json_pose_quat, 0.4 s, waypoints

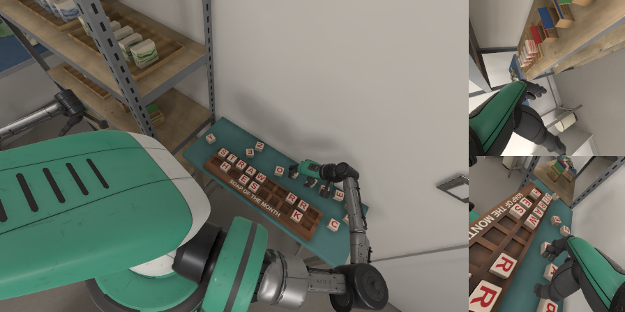R 447 -345 72, 2 2 -100, 32 95 2, 52, tips 14 13 124, 24 80 126, 6 80 125, -10 41 66, -21 39 59. L 266 545 220, -43 58 -70, -90 -35 27, 96, tips 15 12 123, 21 -106 124, 4 -106 125, -13 -107 122, -28 -104 102. Base. Camera -17 -186 879, 50 14 -85, 35 -94 5
{"right": {"position": [0.447, -0.345, 0.072], "rotation": [0.010, 0.161, 0.987, 0.011], "gripper": 0.052, "thumb": [0.014, 0.013, 0.124], "index": [0.024, 0.080, 0.126], "middle": [0.006, 0.080, 0.125], "ring": [-0.010, 0.041, 0.066], "little": [-0.021, 0.039, 0.059]}, "left": {"position": [0.266, 0.545, 0.220], "rotation": [0.105, -0.730, 0.561, 0.376], "gripper": 0.096, "thumb": [0.015, 0.012, 0.123], "index": [0.021, -0.106, 0.124], "middle": [0.004, -0.106, 0.125], "ring": [-0.013, -0.107, 0.122], "little": [-0.028, -0.104, 0.102]}, "base": [0.000, 0.000, 0.000]}

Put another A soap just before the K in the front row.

{"right": {"position": [0.507, -0.329, 0.060], "rotation": [0.016, 0.151, 0.988, 0.006], "thumb": [0.015, 0.013, 0.124], "ring": [-0.010, 0.040, 0.066], "little": [-0.021, 0.039, 0.060]}, "left": {"position": [0.266, 0.546, 0.221]}}
